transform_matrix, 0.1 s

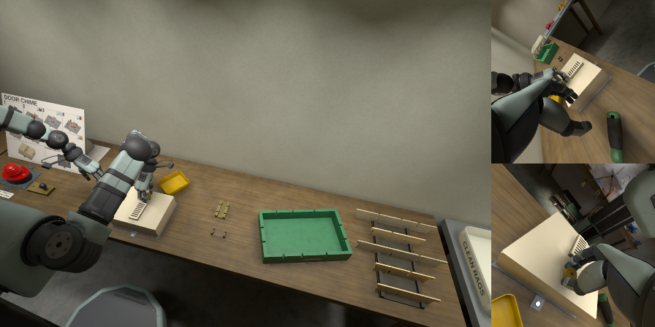R 438 -141 78, 0 0 -100, -99 11 0, 17, tips 10 25 104, 19 51 104, 3 58 105, -8 36 47. L 399 58 149, -2 2 -100, 2 100 2, 47, tips 13 -9 104, 20 -69 105, 5 -69 105, -8 -34 55. Base. Camera -93 -661 972, 67 14 -72, 26 -97 5
right matrix: -0.108 -0.994 -0.002 0.438 -0.994 0.108 -0.002 -0.141 0.002 0.001 -1.000 0.078; gripper: 0.017; thumb: 0.010 0.025 0.104; index: 0.019 0.051 0.104; middle: 0.003 0.058 0.105; ring: -0.008 0.036 0.047
left matrix: -1.000 0.018 -0.018 0.399 0.017 1.000 0.021 0.058 0.018 0.021 -1.000 0.149; gripper: 0.047; thumb: 0.013 -0.009 0.104; index: 0.020 -0.069 0.105; middle: 0.005 -0.069 0.105; ring: -0.008 -0.034 0.055
base: 0.000 0.000 0.000

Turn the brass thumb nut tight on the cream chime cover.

right matrix: -0.113 -0.994 0.001 0.438 -0.994 0.113 0.003 -0.138 -0.003 -0.001 -1.000 0.079; gripper: 0.000; thumb: 0.024 0.056 0.089; index: 0.017 0.040 0.100; middle: 0.004 0.037 0.096
left matrix: -1.000 0.018 -0.018 0.399 0.017 1.000 0.020 0.059 0.019 0.020 -1.000 0.149; thumb: 0.012 -0.010 0.104
base: 0.000 0.000 -0.001
